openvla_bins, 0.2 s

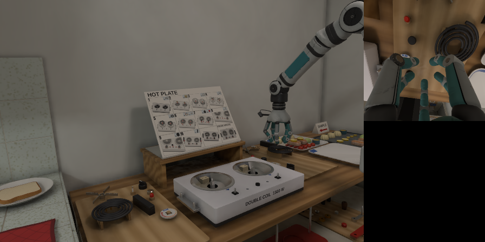R 472 90 1190, 6 98 17, 98 -2 -21, 48, tips 0 -32 147, 30 -10 147, 18 26 146, -18 25 147, -30 -10 147. Base. Camera 446, -5 -98 -18

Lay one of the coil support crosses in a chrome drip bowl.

113 130 150 125 71 118 77 128 128 128 128 128 128 128 128 128 128 128 128 128 128 128 128 128 128
